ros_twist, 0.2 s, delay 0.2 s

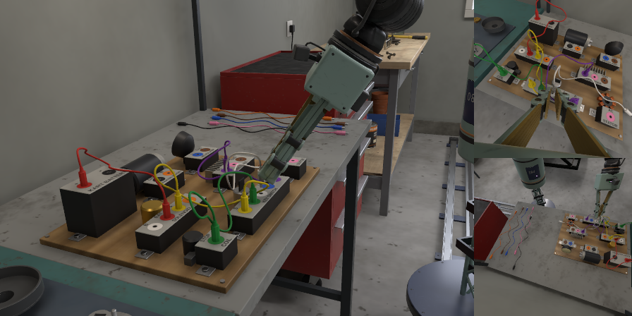R 808 303 98, 51 -20 -83, -37 -93 -1, 11. Base. Camera 1008 1030 397, -17 -92 -34, -98 20 -5

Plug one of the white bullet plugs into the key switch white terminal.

twist: {linear: {x: 0.008, y: -0.004, z: -0.017}, angular: {x: 0.00, y: 0.00, z: 0.00}}
gripper: {position: 0.000}
cmd_vel: {linear: {x: 0.000, y: 0.000}, angular: {z: 0.00}}
